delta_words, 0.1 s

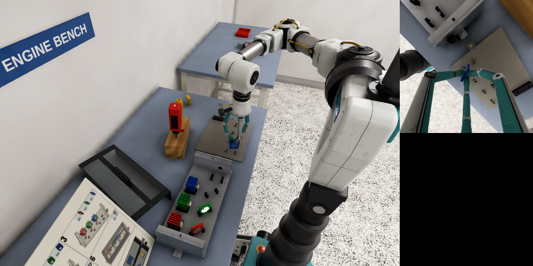R 151 670 720, 0 100 0, -4 0 100, 2, tips 0 -11 199, 5 3 198, -5 3 198. Base. Camera 741, 1 66 75, 100 -2 0

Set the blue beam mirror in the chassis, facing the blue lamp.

R right 17 up 7 near 62 ccw 6 close 1t500512496i490490495m511489494 B500500500
